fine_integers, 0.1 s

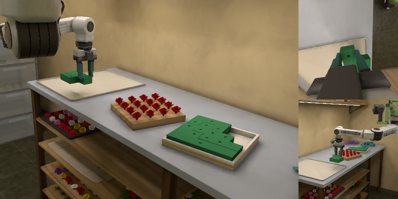R 744 428 111, 0 1 -100, -100 2 0, 44. Base. Camera 9 -755 484, 66 68 -33, 73 -69 4
74363,42763,11088,-21919,22416,44,4420,0,0,0

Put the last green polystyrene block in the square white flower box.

75157,37307,11247,-20877,23508,29,4019,-4,1,4
